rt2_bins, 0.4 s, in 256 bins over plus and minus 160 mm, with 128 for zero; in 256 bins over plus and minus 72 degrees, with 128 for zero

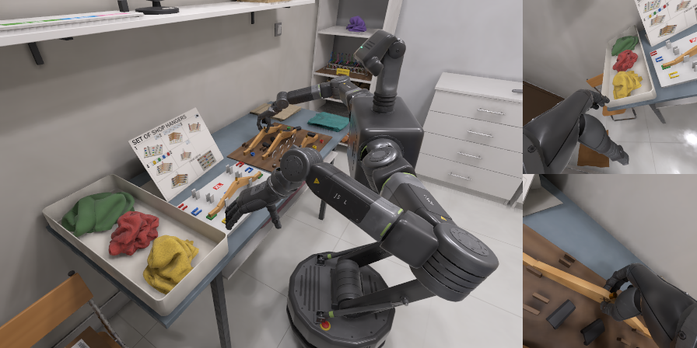R 489 -596 78, 0 0 -100, 93 -38 0, 18, tips 15 31 125, 24 64 126, 6 64 125, -10 40 66, -22 39 60. L 355 381 295, 0 0 -100, -100 0 0, 96, tips 15 12 123, 21 -106 124, 4 -106 125, -13 -107 122, -28 -104 102. Base. Camera 250 896 806, 14 -81 -57, -99 -17 0

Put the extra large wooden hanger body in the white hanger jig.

0 128 128 128 128 128 128 255 128 130 128 128 123 128 128 123 128 128 128 128 128 128 128 128 128 128 128 128 128 0 128 128 128 128 128 128 128 128 128 128 128 128 128 128 128 128 128 128
